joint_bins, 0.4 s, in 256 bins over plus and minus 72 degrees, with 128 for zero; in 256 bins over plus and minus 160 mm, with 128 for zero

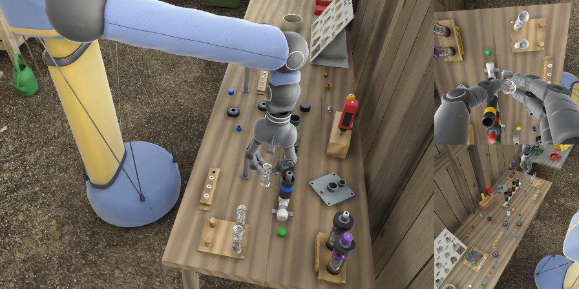R joints 103 62 -119 85 -74 8 -57, 755 -625 245, -3 0 -100, -98 18 3, 18, tips 0 -20 176, 15 20 178, -15 22 178. Torso joints 870. Base. Camera 720 -1337 1019, -11 70 -70, 99 16 0

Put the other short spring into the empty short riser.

125 116 130 119 129 132 122 6 128 128 128 128 128 128 128 128 128 128 128 128 128
